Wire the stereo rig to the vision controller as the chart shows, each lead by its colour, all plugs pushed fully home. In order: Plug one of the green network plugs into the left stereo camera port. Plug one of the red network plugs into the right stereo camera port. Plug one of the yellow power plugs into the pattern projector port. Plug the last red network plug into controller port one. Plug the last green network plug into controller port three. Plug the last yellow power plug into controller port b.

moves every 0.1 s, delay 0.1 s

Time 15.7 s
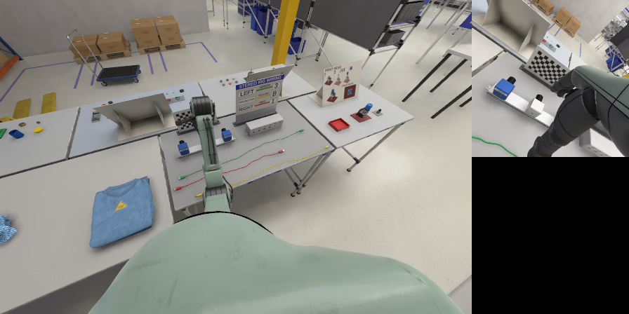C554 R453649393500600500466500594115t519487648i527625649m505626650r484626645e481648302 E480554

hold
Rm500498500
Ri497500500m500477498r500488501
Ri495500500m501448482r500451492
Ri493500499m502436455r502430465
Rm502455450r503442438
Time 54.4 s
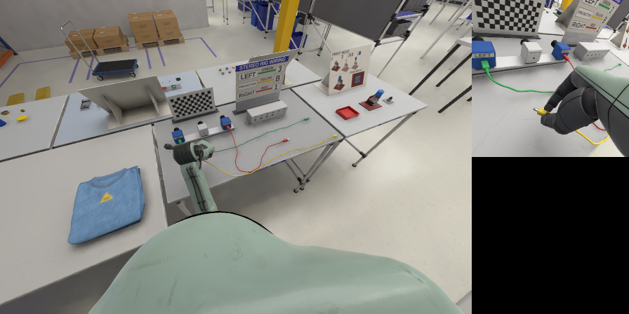C554 R454667364479597510550502587000t520545649i523570651m508555575r486552567e482665268 E480554

R504498519500517499500
R504499520500517499500
R504500521500517500500
R504501521501517500500
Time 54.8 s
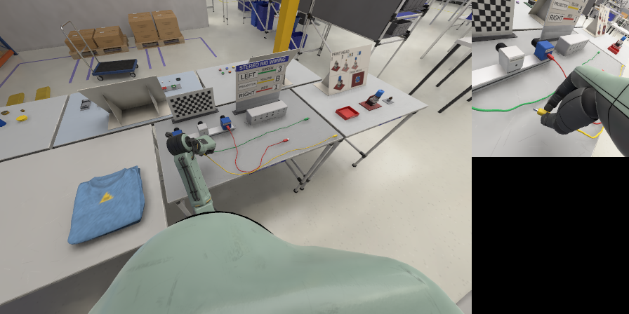C554 R456666373483597515571502571000t520545649i523570651m508555575r486552567e477662277 E480554

R504501522501517499500
R503502524500517499500
R502504525500517500500
R501505525500516500500
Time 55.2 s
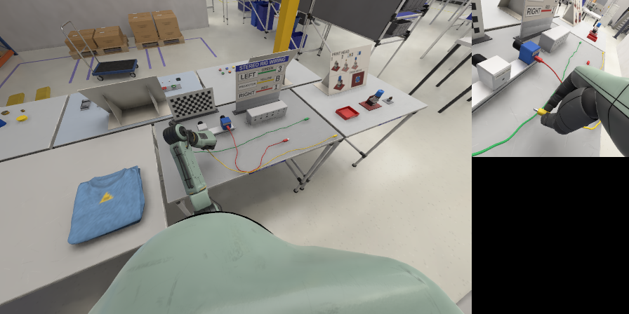C554 R458667383488597519587501550000t520545649i523570651m508555575r486552567e472656287 E480554

R500505525500514499500
R500506523501511499500
R498507520501507500500
R497506515500504500500
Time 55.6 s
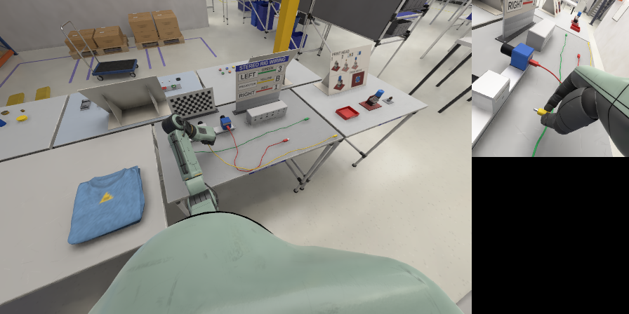C554 R459670394493598521595501530000t520545649i523570651m508555575r486552567e468648297 E480554

R497504511
R498503506
Rt504514496i501485495
R500500500t503510497i500489497
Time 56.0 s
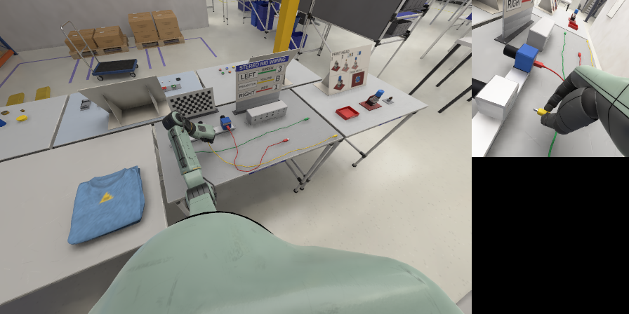C554 R457672399494598521596501526000t520545649i523570651m508555575r486552567e466645301 E480554

hold
hold
hold
R499500503500499500500
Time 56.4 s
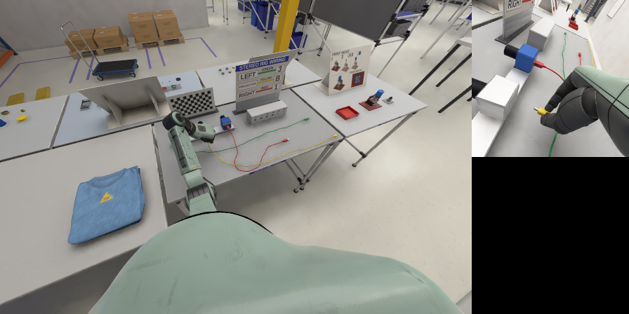C554 R457672399494598521596501527000t521545649i521571652m508555575r486552567e466645301 E480554

R498500507500497501500
R497501509500496501500
R497501510500495500500
R496501510499494500500
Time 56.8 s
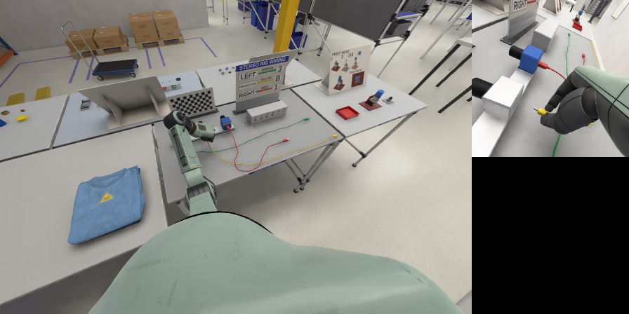C554 R456672402492598521595501530000t521545649i521571652m508555575r486552567e466644302 E480554

R496500510499493500500
R496501509500495500500
R497501508500497500500
R497500507
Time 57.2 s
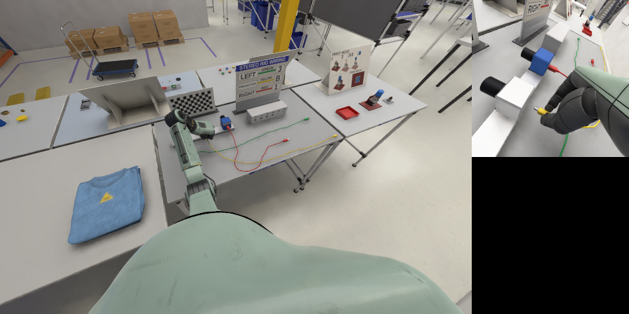C554 R455673406491598519592502538000t521545649i521571652m508555575r486552567e466642304 E480554

R497499506
R498499505
R498500504
R499501503
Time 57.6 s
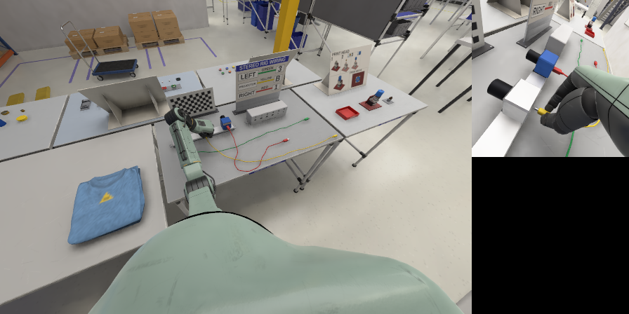C554 R454673409490598518592502539000t521545649i521571652m508555575r486552567e465640306 E480554

R499501502
R499500502
R499500503
Rt502512496i502486496
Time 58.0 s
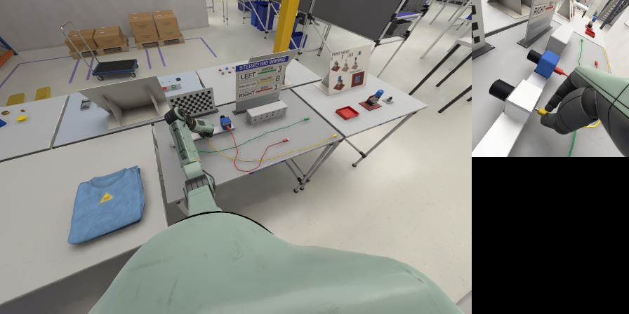C554 R453673410490598518592502539000t520545649i521571652m508555575r486552567e465639307 E480554

Rt503514495i503485495
Rt503516495i503483494
Rt503517494i503481493
Rt504519494i503479493
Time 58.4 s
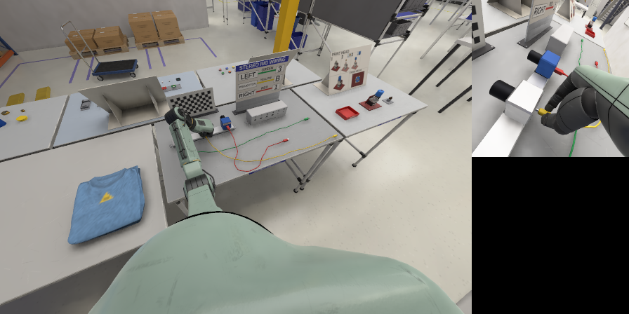C554 R453673410490598518592502539000t520545649i522571652m508555575r486552567e465639307 E480554

R498500501t504524491i504475490m500499501
R497500502500506501500t506533485i507465484
R495500503500512501500t506534484i507463483
R494500504500511500500
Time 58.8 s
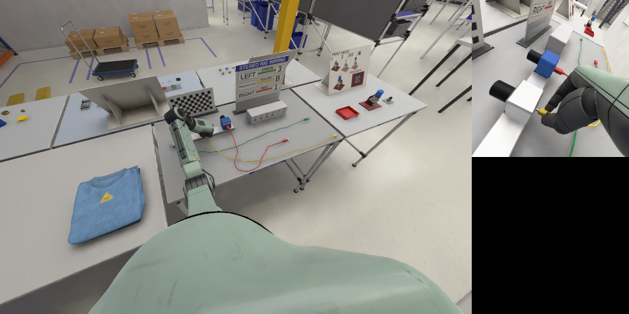C554 R453673411491598519593502536000t519546649i521570651m508554576r486552567e464638308 E480554

R495500505500508499500
R496500504501504500500
hold
R498501503
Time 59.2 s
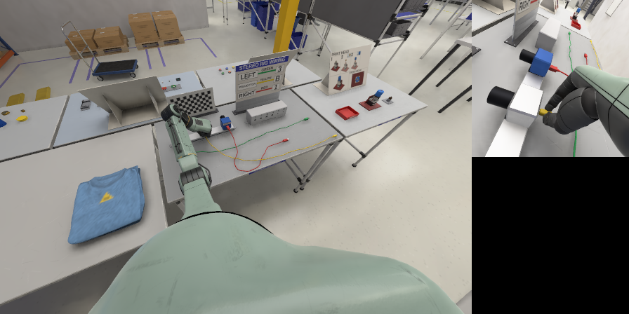C554 R452673411494598520597502523000t518548648i521571652m508554576r486552567e461633312 E480554

hold
R497501503500500500500t509533485i508461481
R496501505500504500500t510534484i508460480
R495501507500507500500
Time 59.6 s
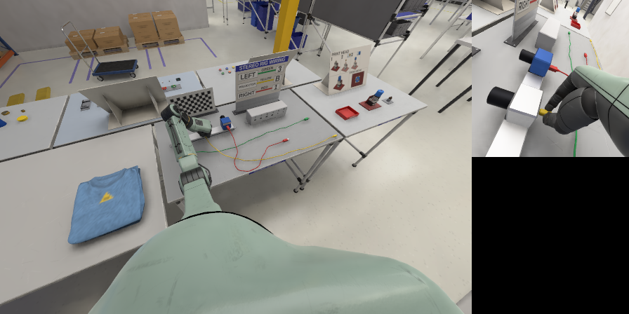C554 R452673412494598520597502523000t517548648i521571652m508554576r486552567e461633312 E480554

R494500509500506501500
R494501510501504501500
Rt507533484i508459479
R496501506
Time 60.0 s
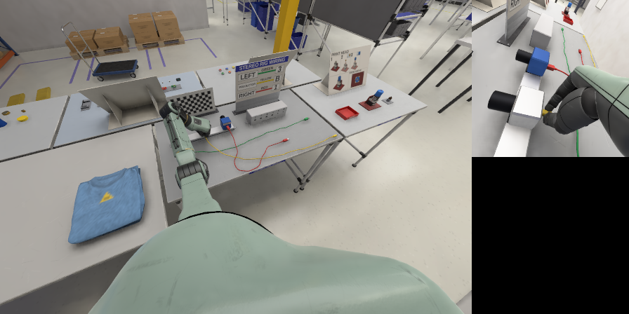C554 R451673413495598520599502514000t517548648i521571652m508554576r486552567e459627316 E480554

hold
hold
R497500503t505517494i504478492
R499501501t500499500i500499500
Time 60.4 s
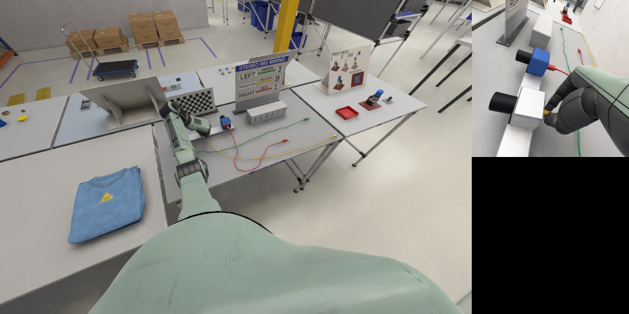C554 R451673413496598520599502513000t515549647i521572652m508554576r486552567e459627316 E480554

R500501500500500500500i499500500
R501501499t500499500i499500500
R502501499t500499500
R502500499i500500499
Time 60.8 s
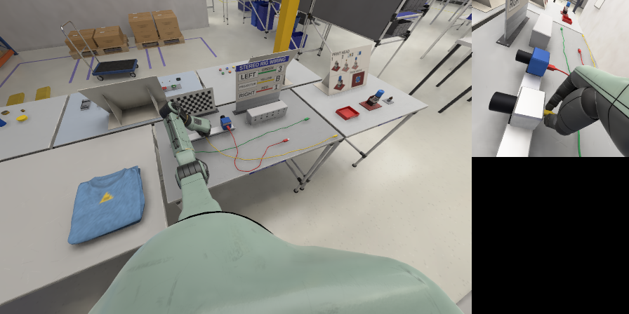C554 R452673413495598521599502513000t515547647i521574652m508554576r486552567e460628315 E480554

Rt501495500i500504499m500500501r500500501
Rt503490500i500506498m500501504r500498505
R501497498t504486500i499507498m500499505r500497508
R502495495t503490501i499504499m499499509r500497508
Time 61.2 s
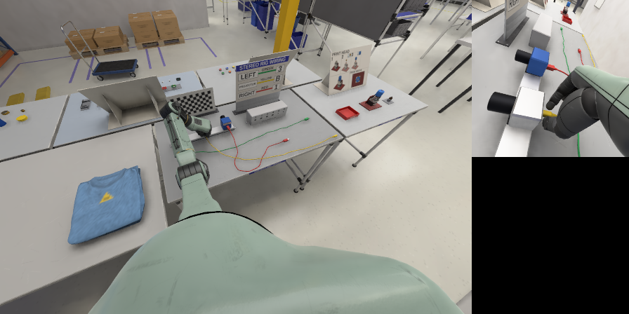C554 R452673412495598520599502513007t517539648i521578650m508554579r487550571e460628315 E480554

R503492491t502496501i500501500r500499506
R505488487500499500500m500501504r500500504
R507485484500496500500m500500503
R508485482500492500500m500500503r500500502
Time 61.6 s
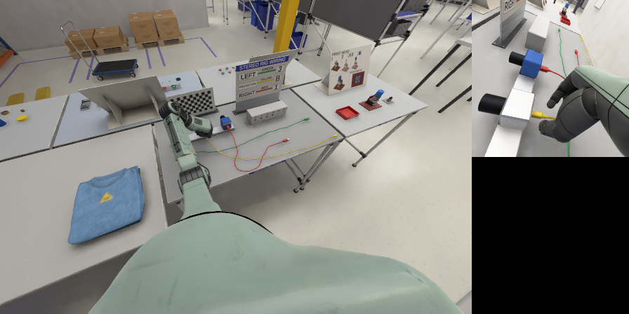C554 R454669408495598521599502515015t519533649i521581650m508553586r487548578e461632312 E480554

R508486482499488500500
R508487483499485499500m500500502
R507488484499484499500
R506490485500484499500
